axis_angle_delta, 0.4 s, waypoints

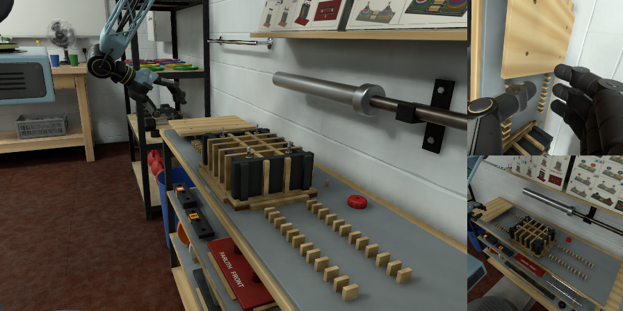R 557 365 159, 83 7 -56, 55 9 83, 23, tips 0 -25 175, 30 21 177, 0 21 177, -30 21 178. Camera 180 -799 389, 44 83 -33, 89 -46 1

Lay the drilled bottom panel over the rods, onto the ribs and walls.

position: -2.9 8.2 -5.8; rotation: 0.10 -0.44 -0.89 11.2; gripper: 2.4; thumb: 0.0 0.0 0.1; index: 0.0 0.2 0.0; middle: 0.0 0.2 0.0; ring: 0.0 0.2 0.0
